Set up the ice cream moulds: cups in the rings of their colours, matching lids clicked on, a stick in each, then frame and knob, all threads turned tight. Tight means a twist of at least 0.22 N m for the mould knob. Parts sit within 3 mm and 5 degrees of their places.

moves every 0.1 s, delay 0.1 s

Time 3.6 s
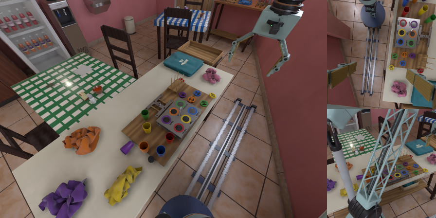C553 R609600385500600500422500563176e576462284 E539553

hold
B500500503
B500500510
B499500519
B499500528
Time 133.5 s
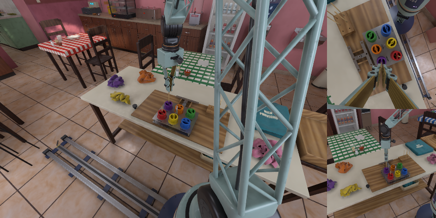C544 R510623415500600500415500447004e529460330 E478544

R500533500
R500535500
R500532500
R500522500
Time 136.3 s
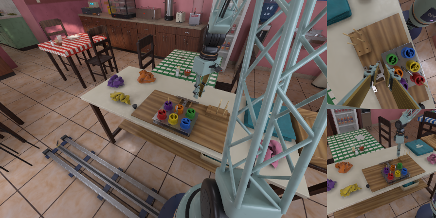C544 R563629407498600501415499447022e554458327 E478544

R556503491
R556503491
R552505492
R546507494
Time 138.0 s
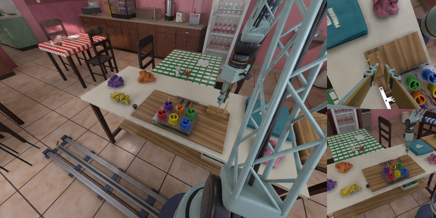C545 R597637402500600500416500446022e571462331 E478544

R500518500
R500511500
hold
hold
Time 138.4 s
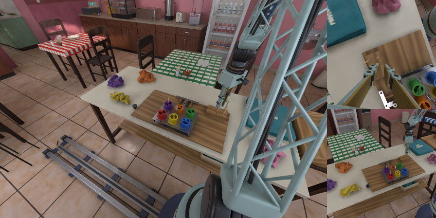C544 R597645402500600500416500446022e573465336 E478544

hold
R500500500500501500478
hold
hold
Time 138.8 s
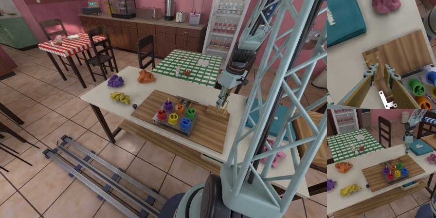C544 R597645402500600500415500447022e573465336 E478544

hold
hold
hold
R500496500
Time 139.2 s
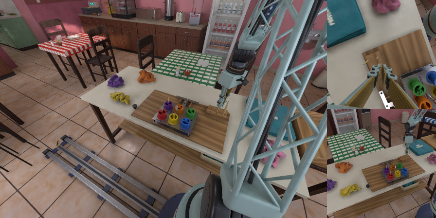C544 R597645402500600500415500447004e573465336 E478544

R500489500
R499477500
R496464499
R485460496
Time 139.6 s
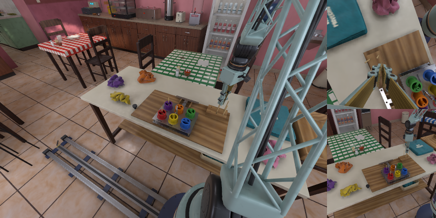C545 R596635402500600501415501447004e570461329 E478544

R468467492
R456477489
R450483488
R449487488
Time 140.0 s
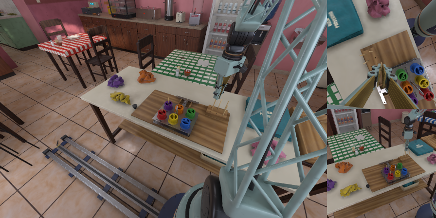C544 R579623398502600501415503447004e559454317 E478544

R448491487
R448493486
R448494486
R448494487
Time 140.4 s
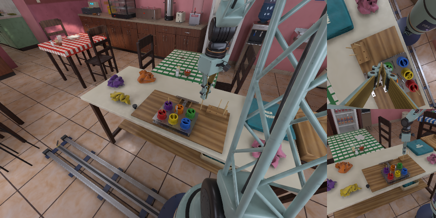C544 R556619392503600501415503447004e548450309 E478544

R448495487
R447495487
R447496487
R450497487
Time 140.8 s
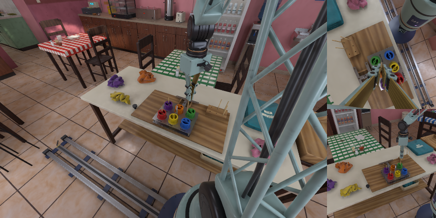C544 R533616387503600501415503447004e540448303 E478544

R456499488
R468503491
R482507495
R492507498
